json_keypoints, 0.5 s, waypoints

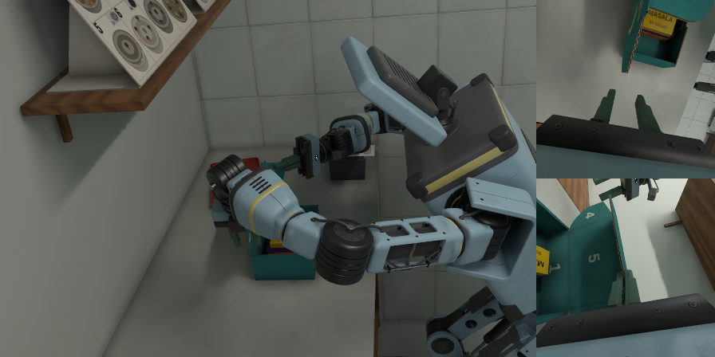R 544 -91 1045, 75 66 2, -2 -1 100, 2. L 585 202 1015, -2 -25 -97, -100 -3 3, 36. Base. Camera 266 1419 1862, 18 -86 -48, -98 -14 -11
{"right": {"points": [453.0, -169.6, 1042.5, 543.7, -90.8, 1033.8, 543.3, -90.9, 1055.9]}, "left": {"points": [587.8, 232.5, 1131.3, 557.7, 201.2, 1016.0, 613.3, 202.7, 1014.5]}, "base": [0.0, 0.0, 0.000]}

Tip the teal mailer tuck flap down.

{"right": {"points": [471.7, -168.7, 1115.2, 544.7, -90.1, 1060.4, 554.8, -90.0, 1077.7]}, "left": {"points": [587.7, 232.7, 1131.1, 557.6, 201.4, 1015.9, 613.2, 202.9, 1014.4]}}
